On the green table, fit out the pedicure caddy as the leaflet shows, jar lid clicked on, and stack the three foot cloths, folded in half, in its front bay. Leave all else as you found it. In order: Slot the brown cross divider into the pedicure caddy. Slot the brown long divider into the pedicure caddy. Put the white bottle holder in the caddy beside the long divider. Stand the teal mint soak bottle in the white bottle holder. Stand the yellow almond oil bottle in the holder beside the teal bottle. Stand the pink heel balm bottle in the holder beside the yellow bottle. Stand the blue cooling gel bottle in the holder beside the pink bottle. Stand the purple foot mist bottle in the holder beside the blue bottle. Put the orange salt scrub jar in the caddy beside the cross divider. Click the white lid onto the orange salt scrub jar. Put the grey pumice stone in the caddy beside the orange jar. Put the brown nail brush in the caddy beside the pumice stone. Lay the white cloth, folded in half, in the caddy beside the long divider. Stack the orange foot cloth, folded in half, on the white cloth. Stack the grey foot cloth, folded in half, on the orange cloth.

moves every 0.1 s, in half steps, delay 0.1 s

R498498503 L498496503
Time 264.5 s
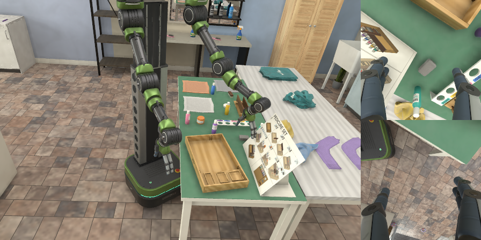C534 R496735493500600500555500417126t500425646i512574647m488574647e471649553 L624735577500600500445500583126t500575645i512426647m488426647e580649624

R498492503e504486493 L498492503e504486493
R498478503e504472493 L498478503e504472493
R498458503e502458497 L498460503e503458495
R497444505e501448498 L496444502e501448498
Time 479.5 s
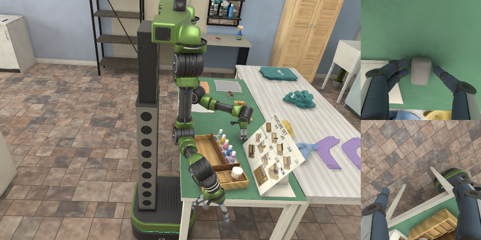C534 R552735420500600500411500546126t500425646i512574647m488574647e521700510 L626757590514599497506502600048t500533646i512468647m488468647e543697617

Lt500495500i500506500m500506500
Lt500495500i500506500m500506500
Lt500494500i500506500m500506500
Lt500499500i500506500m500501500
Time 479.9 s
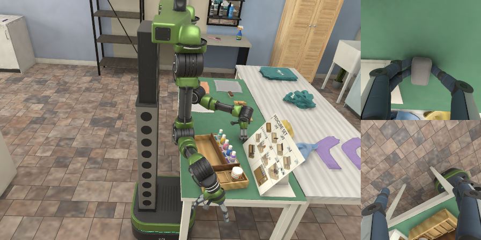C534 R552735420500600500411500546126t500425646i512574647m488574647e521700510 L627757590514599497506503600038t500528646i512474647m488474647e543697617

Lt500497499i500503499m500504499
Lt500492498i500506498m500507498
Lt500487496i500508497m500510497
hold
Li500509497
Lm500510497
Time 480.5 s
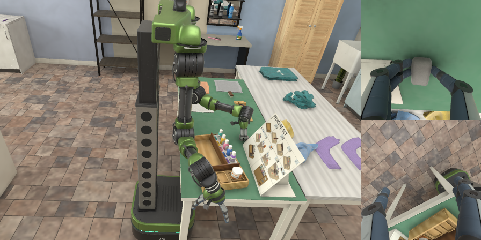C534 R552735420500600500411500546126t500425646i512574647m488574647e521700510 L627758590514599497506502600035t500527645i512475647m488475647e543697617

hold
hold
L496482504
L492464506
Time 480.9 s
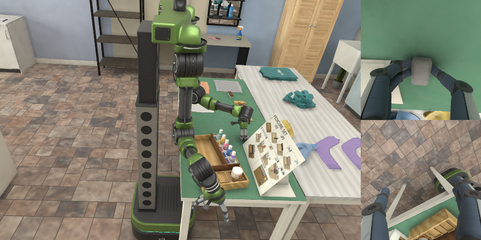C534 R552735420500600500411500546126t500425646i512574647m488574647e521700510 L627757590514599497506502600035t500527645i512475646m488475647e543697617

L484442509500504500500
L474430507502508504500
L458428495506520508500
L445430480508530512500
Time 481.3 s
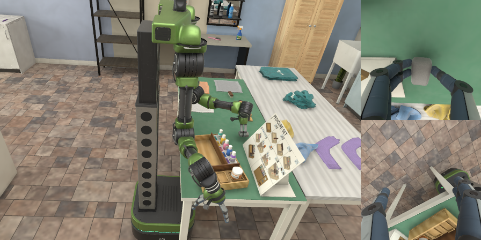C534 R552735420500600500411500546126t500425646i512574647m488574647e521700510 L624749591513599497509502600035t500527645i512475646m488475647e541698618

L442434456508540514500
L452436434506544512500
L465440413504544508500
L475444401502544506500
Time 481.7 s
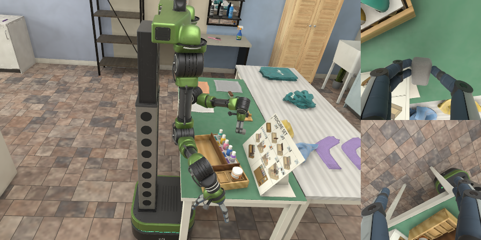C534 R552735420500600500411500546126t500425646i512574647m488574647e521700510 L617740585507600499527499596035t500527645i512475646m488475647e538698617

L480446395498542504500
L482448393498540502500
L478450393498536502500
L474452393498536502500
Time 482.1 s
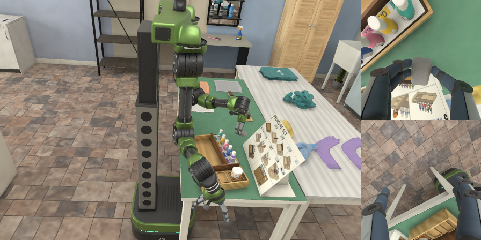C534 R552735420500600500411500546126t500425646i512574647m488574647e521700510 L613730566504600499551499586035t500527645i512475646m488475647e541696611

L466454393498534502500
L460456393498534502500
L454458394498534502500
L448464396498534502500
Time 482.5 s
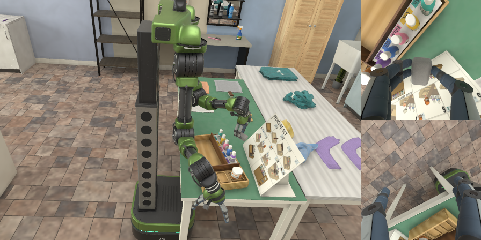C534 R552735420500600500411500546126t500425646i512574647m488574647e521700510 L608723549502600498566500575035t500527645i512475646m488475647e543693602

L442470398498534502500
L438476398498532502500
L433484400496532502500
L431490400496532500500
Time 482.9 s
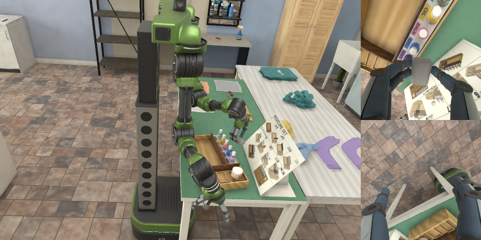C534 R552735420500600500411500546126t500425646i512574647m488574647e521700511 L599718532501600497579501561035t500527645i512475646m488475647e542690594

L427500402494532500500
L427504402494532500500
L425514407492530500500
L427520406490530500500
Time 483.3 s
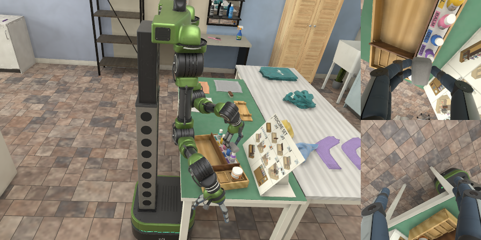C534 R552735420500600500411500546126t500425646i512574647m488574647e521700511 L588718516500600495589503546035t500527645i512475646m488475647e539688587

L431532410490530498500
L439542412490530498500
L457556421490528496500
L474568435490526496500
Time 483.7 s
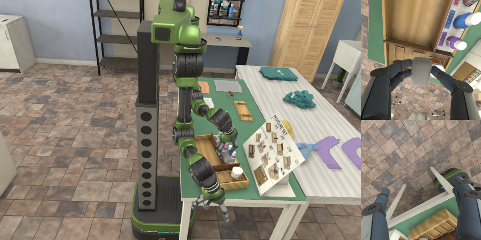C534 R552735420500600500411500546126t500425646i512574647m488574647e521700511 L578724501499600490595504531035t500527645i512475646m488475647e536686582

L490574456492518496500
L499574474494512496500
L504568490
L502562498
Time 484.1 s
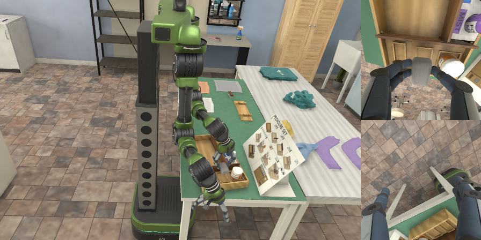C534 R552735420500600500411500546126t500425646i512574647m488574647e521700511 L576736493500599487598503521035t500527645i512475646m488475647e534685580

L500552502
L500542502
L498526502
hold
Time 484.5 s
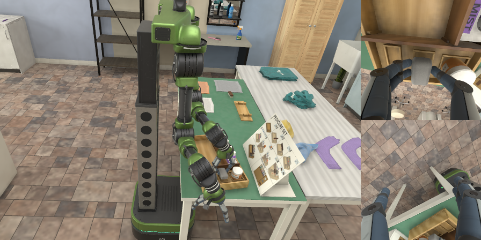C534 R552735420500600500411500546126t500425646i512574647m488574647e521700511 L576744493500599487598503520035t500527645i512475646m488475647e534685580

L498504502
hold
hold
hold
L500500502
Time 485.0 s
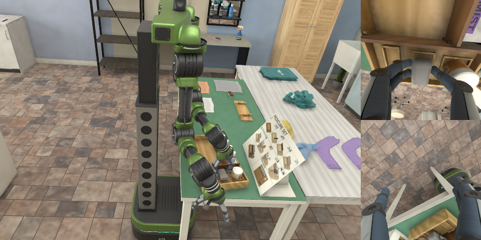C534 R552735420500600500411500546126t500425646i512574647m488574647e521700511 L576745493500599486598503520035t500527645i512475646m488475647e534685580

L502502502
L502504504
L502504504
L502506504
L500508502
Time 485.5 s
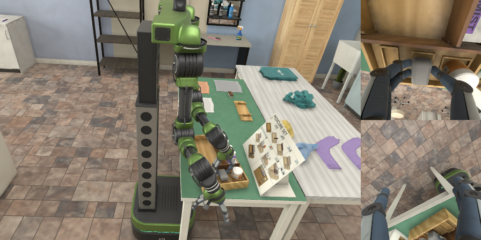C534 R552735420500600500411500546126t500425646i512574647m488574647e521700511 L577746493500599486598503520035t500527645i512475646m488475647e534685580

L498510502
L498510502
L498508502
hold
